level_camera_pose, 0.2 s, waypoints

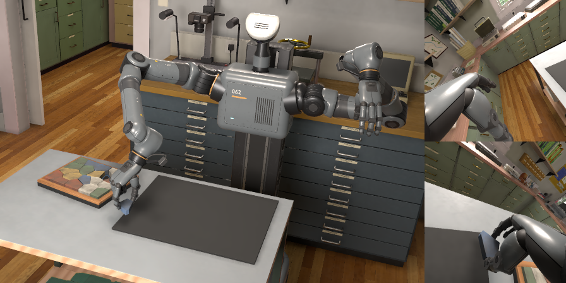R -233 917 1455, 0 100 -2, -77 -1 -64, 27, tips 17 16 123, 26 73 125, 6 44 64, -13 42 57. L 508 606 1493, 0 100 0, 1 0 100, 96, tips 17 13 122, 29 -106 123, 6 -107 125, -18 -107 121. Base. Camera 990, 3 42 91, 100 -6 0
R442729614500600498423499436027t500500500i500500500m500500500r500500500 L627652623500600500501500600096t500500500i500500500m500500500r500500500 B500500500

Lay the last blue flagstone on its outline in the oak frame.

R437729624498600500401498490012t501507499i499491498m500501499r500501499 B500500499
